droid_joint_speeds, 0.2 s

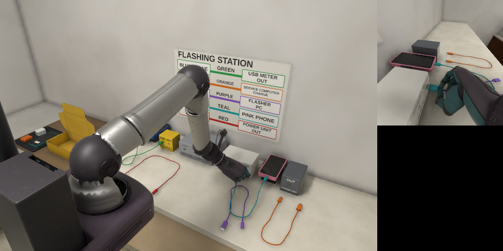R joints 9 74 12 83 77 -49 12, 649 -125 968, 54 -6 -84, -11 -99 0, 0, tips 17 39 106, 19 54 108, 7 45 63, -10 42 56, -22 41 51. Torso joints 935. Base. Camera -258 -480 1723, 73 50 -47, 56 -83 -2

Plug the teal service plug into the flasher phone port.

[0.00, 0.02, 0.01, -0.07, 0.03, 0.00, -0.06, 1.00, 0.000, 0.000, 0.000, 0.000, 0.000, 0.000, 0.000, 0.000, 0.000, 0.000, 0.000, 0.000, 0.000, 0.000, 0.000, 0.000, 0.000, 0.000, 0.00]
